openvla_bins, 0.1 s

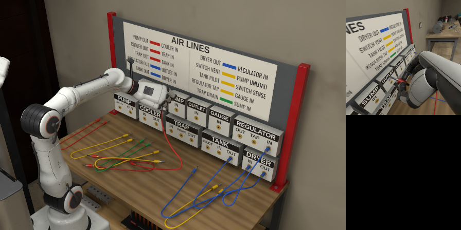R -31 -78 1747, 33 24 91, 90 19 -38, 0, tips 24 50 154, 26 78 157, 9 64 89, -14 61 79, -31 60 72. Base. Camera 1251, 0 -85 -53

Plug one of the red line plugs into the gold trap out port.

133 148 138 123 131 137 0 128 128 128 128 128 128 128 128 128 128 128 128 128 128 128 128 128 128
